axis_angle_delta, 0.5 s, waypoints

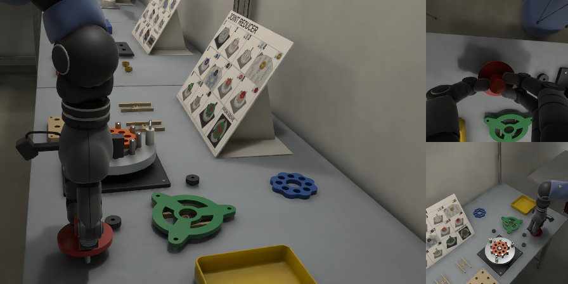R 338 -717 46, -1 7 -100, 30 95 6, 20, tips 0 -23 158, 15 19 161, -15 18 160. Base. Camera 140 -1259 450, 56 72 -41, 81 -58 8

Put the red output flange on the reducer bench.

position: 0.1 0.0 -0.7; rotation: -0.99 -0.10 0.03 0.3; gripper: 0.5; thumb: 0.0 0.6 -0.2; index: 0.0 -0.7 -0.3; middle: 0.0 -0.5 -0.3
